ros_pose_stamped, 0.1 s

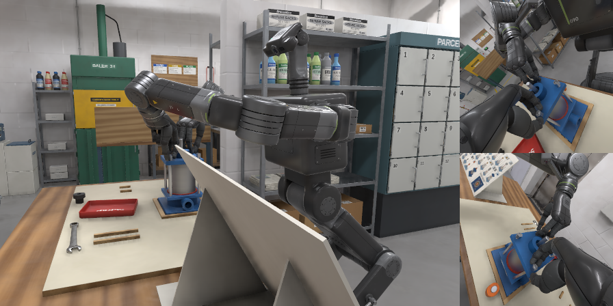R 391 -45 183, 7 5 -100, 82 57 9, 15, tips 10 31 123, 24 60 125, 7 64 126, -9 40 59, -22 40 53. L 482 46 184, -5 -8 -100, 49 87 -10, 10, tips 15 -35 123, 25 -62 125, 5 -59 124, -9 -40 59, -21 -40 53. Base. Camera 647 971 343, -35 -92 -16, -93 36 1
right_pose: {position: {x: 0.3906, y: -0.0447, z: 0.1829}, orientation: {x: 0.463, y: 0.885, z: 0.038, w: 0.022}}
right_gripper: {position: 0.0153}
right_thumb: {thumb_x: 0.0099, thumb_y: 0.0314, thumb_z: 0.1234}
right_index: {index_x: 0.0239, index_y: 0.0597, index_z: 0.1247}
right_middle: {middle_x: 0.0068, middle_y: 0.0636, middle_z: 0.1256}
right_ring: {ring_x: -0.0093, ring_y: 0.0397, ring_z: 0.0589}
right_little: {little_x: -0.0216, little_y: 0.0402, little_z: 0.0534}
left_pose: {position: {x: 0.4822, y: 0.0460, z: 0.1842}, orientation: {x: -0.253, y: -0.966, z: 0.046, w: 0.015}}
left_gripper: {position: 0.0099}
left_thumb: {thumb_x: 0.0146, thumb_y: -0.0353, thumb_z: 0.1228}
left_index: {index_x: 0.0247, index_y: -0.0617, index_z: 0.1249}
left_middle: {middle_x: 0.0053, middle_y: -0.0586, middle_z: 0.1240}
left_ring: {ring_x: -0.0095, ring_y: -0.0398, ring_z: 0.0588}
left_little: {little_x: -0.0213, little_y: -0.0398, little_z: 0.0534}
base: {forward: 0.0000, left: 0.0000, turn_left: 0.000}

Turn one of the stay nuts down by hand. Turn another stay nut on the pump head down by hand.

right_pose: {position: {x: 0.3908, y: -0.0456, z: 0.1840}, orientation: {x: 0.244, y: 0.968, z: 0.051, w: 0.010}}
right_gripper: {position: 0.0155}
right_thumb: {thumb_x: 0.0108, thumb_y: 0.0314, thumb_z: 0.1244}
right_index: {index_x: 0.0238, index_y: 0.0596, index_z: 0.1247}
right_middle: {middle_x: 0.0068, middle_y: 0.0632, middle_z: 0.1256}
right_ring: {ring_x: -0.0093, ring_y: 0.0397, ring_z: 0.0606}
right_little: {little_x: -0.0213, little_y: 0.0402, little_z: 0.0534}
left_pose: {position: {x: 0.4800, y: 0.0458, z: 0.1844}, orientation: {x: -0.020, y: -0.999, z: 0.050, w: 0.000}}
left_thumb: {thumb_x: 0.0153, thumb_y: -0.0351, thumb_z: 0.1227}
left_index: {index_x: 0.0246, index_y: -0.0613, index_z: 0.1248}
left_middle: {middle_x: 0.0054, middle_y: -0.0588, middle_z: 0.1238}
left_ring: {ring_x: -0.0095, ring_y: -0.0406, ring_z: 0.0589}
left_little: {little_x: -0.0211, little_y: -0.0399, little_z: 0.0536}
base: {forward: 0.0000, left: -0.0001, turn_left: -0.001}
